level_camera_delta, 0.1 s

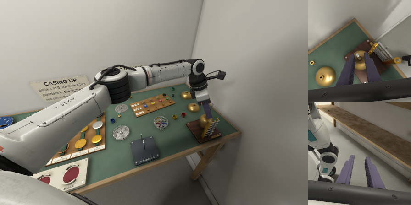R 212 659 19, -78 46 44, 49 0 87, 30. L 273 391 388, 47 88 -9, -19 0 -98, 25. Base. Camera 1362, 0 64 77, 100 0 0

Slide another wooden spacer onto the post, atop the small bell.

R500500500 L500500500500500500502
